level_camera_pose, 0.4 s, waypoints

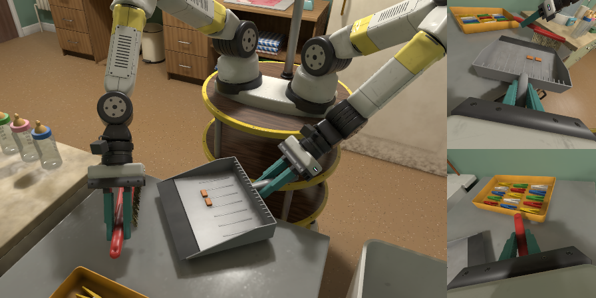R -197 564 449, 9 71 -70, -99 0 -13, 22. L 116 574 607, -73 63 -27, -35 -1 94, 22. Camera 1475, 2 60 80, 100 -4 0
R451641362509571430401500487022 L529643402427563473465499594022

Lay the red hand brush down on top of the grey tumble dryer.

R451641362509571430401500487000 L529643400438563453439499579000
